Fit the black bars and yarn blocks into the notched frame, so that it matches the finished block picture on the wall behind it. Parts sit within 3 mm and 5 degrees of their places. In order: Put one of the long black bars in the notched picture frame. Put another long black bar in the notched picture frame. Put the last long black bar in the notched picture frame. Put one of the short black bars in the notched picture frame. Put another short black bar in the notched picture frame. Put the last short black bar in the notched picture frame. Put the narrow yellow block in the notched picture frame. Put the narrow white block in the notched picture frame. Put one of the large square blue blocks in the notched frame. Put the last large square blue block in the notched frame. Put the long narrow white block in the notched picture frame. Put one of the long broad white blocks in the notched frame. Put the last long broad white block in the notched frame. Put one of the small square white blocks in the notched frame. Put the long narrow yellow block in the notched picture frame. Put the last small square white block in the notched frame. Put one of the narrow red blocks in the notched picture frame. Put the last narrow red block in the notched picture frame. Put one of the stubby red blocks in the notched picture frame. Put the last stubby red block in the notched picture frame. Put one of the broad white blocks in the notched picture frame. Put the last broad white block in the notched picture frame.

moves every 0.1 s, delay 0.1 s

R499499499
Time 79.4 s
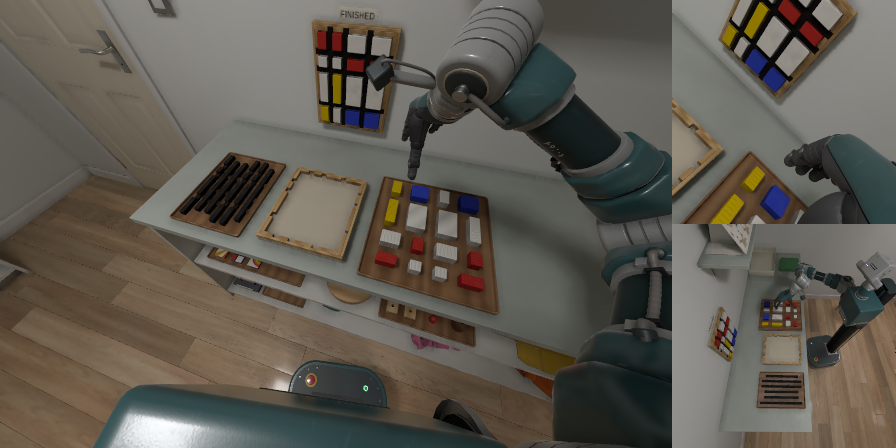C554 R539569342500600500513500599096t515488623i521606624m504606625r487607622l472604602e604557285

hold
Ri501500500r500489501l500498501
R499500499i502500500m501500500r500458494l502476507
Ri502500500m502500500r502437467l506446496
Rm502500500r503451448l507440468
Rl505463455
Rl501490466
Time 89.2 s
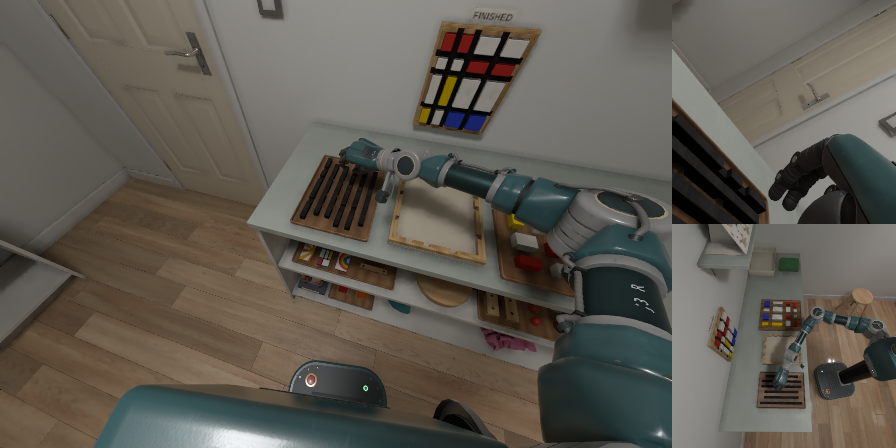C554 R513616383477585548418457538019t515529624i524564625m506564626r490540566l479539560e596565291

R497511484474500501500e491496508
R499504488481497497500e490495509
R502499491487494494500
R504495494491493492500
R506494497494492491500
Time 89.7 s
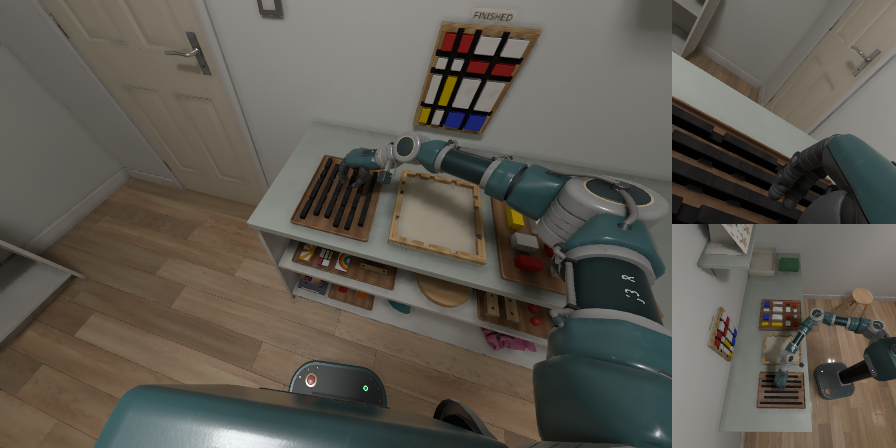C554 R513620375480597511416477548019t515529624i524564625m506564626r490540566l479539560e592562295

R507493498496492491500
R507492499497492492500
R507492499498493493500
R506493499498494493500e493499504
R505494499498495494500
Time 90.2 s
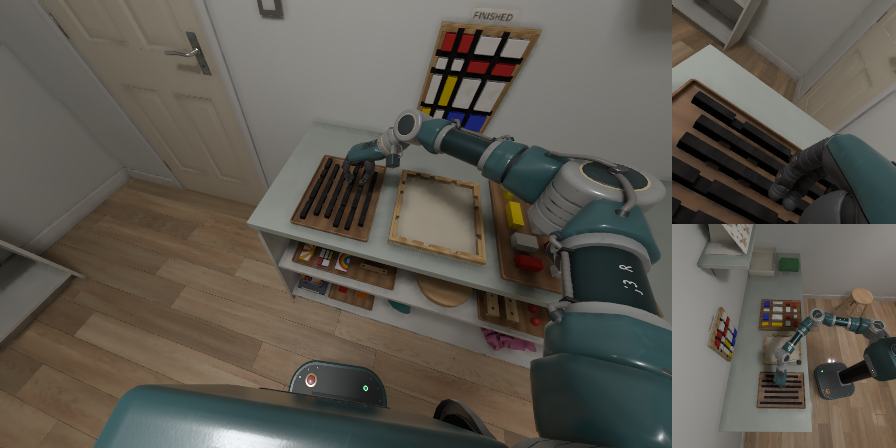C554 R518617374494600502407494536019t515529624i524564625m506564626r490540566l479539560e588558299

R504495498498495495500
R504495499499496496500
R502496499500497497500
R501498499
hold
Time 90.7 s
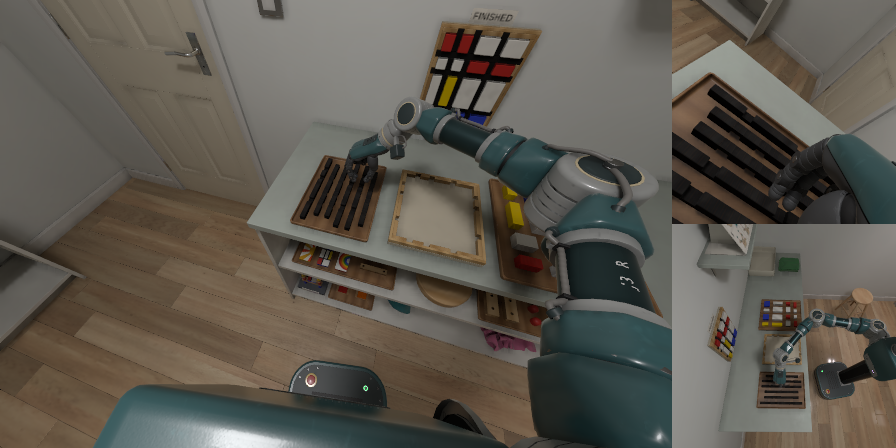C554 R521615374500600500405500530019t515529624i524564625m506564626r490540566l479539560e586557300

hold
hold
R499512499
R498524499
R498530499
R498527499500500499500
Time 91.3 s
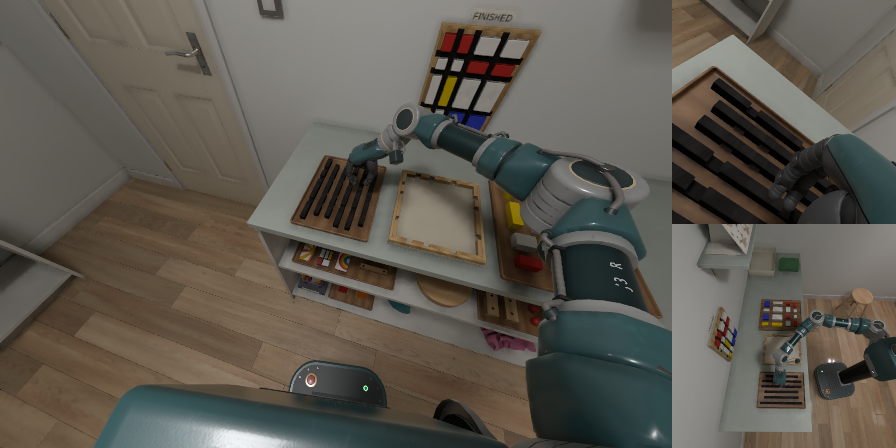C554 R521620374501600500405501530019t515529624i524564625m506564626r490540566l479539560e586560300

R499521499
R499515498
R499509498
R499507499
R500504499
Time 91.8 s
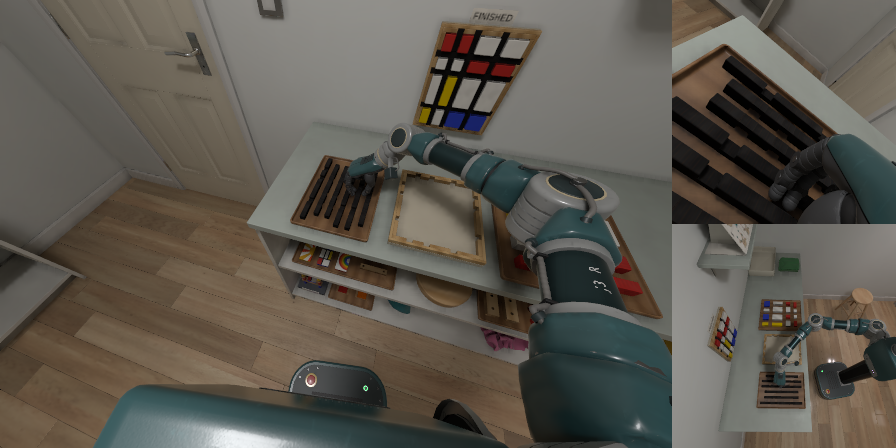C554 R520631374501600500405501530019t515529624i524564625m506564626r490540566l479539560e584565300

R501503499
hold
R500502499
Rm500502500
hold
Rt500503500i500497500m500498500
Rt500505500i500495500m500497501
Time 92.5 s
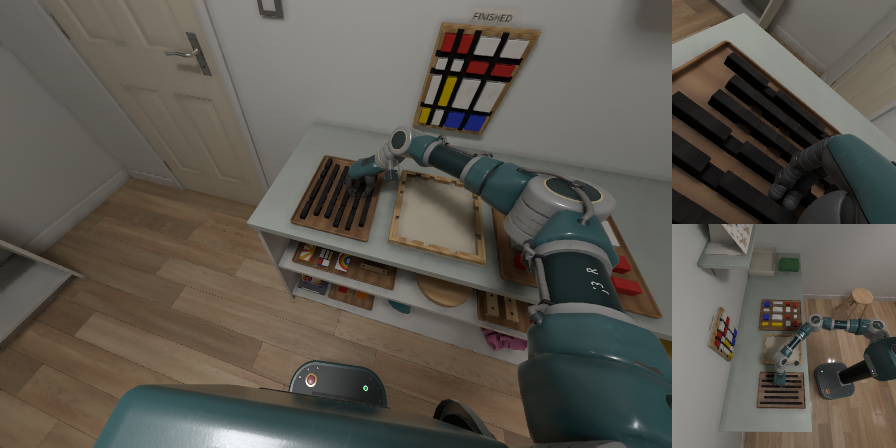C554 R521632374501600500405501530019t515530624i524564625m506563625r490540566l479539560e584566300

Ri500495500m500496501
Rt499500500i500495500m500496500
Rt500505498i499498499m500499499r500500499l500500499
Rt501512496i499497498m500498498r500500497l501500498
Rt502517495i499495498m500496498l501500497
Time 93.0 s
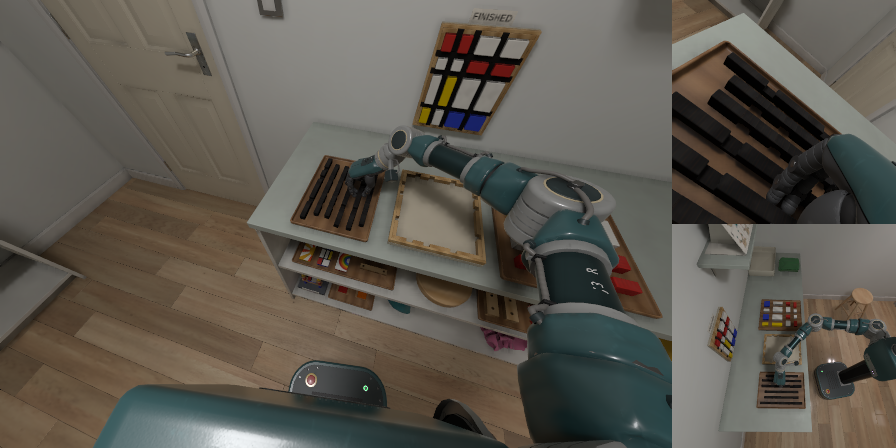C554 R521632374501600500405501530013t515531625i524559626m506559625r490540566l478539560e584566300

R499499498t502515496i499494498r500500497
R499496498t501513496r500500497l501500497
R499487499i498493497m499494497r500500497e500491502
R501477499r500500497l500500498e504487499
R511471495i499493498r500500497l500500498e512485495
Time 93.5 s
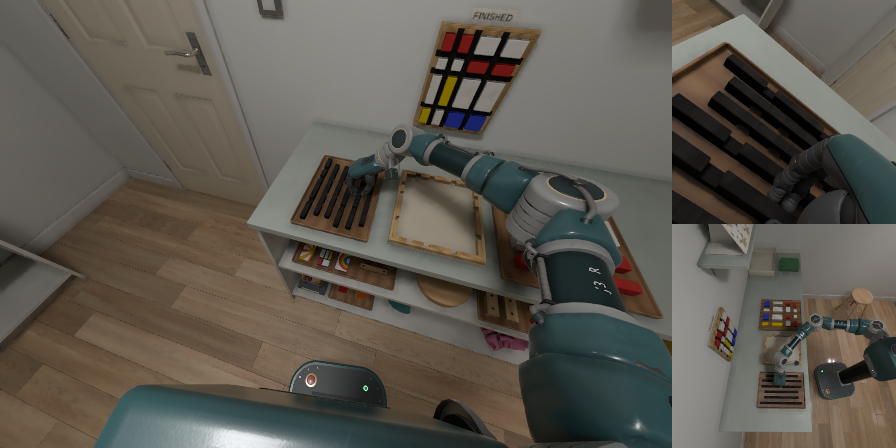C554 R521629374501600500405501530011t515534624i524560625m506561625r490540561l479539555e584564300

R524472491e521486488
R538482487r500501498l500501498e528493481
R548493484500500501500e531500477
R552499483e531501474
R552500483r499501499l500501499e528500474
